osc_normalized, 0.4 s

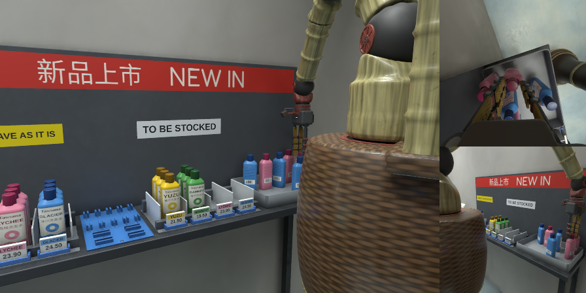R 413 -532 147, 0 0 -100, -76 65 0, 37. Base. Camera -35 662 368, 58 -80 -16, -81 -59 0

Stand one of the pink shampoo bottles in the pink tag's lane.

[0.001, 0.000, -0.001, 0.002, 0.002, 0.000, 0.72, 0.000, 0.000, 0.000]
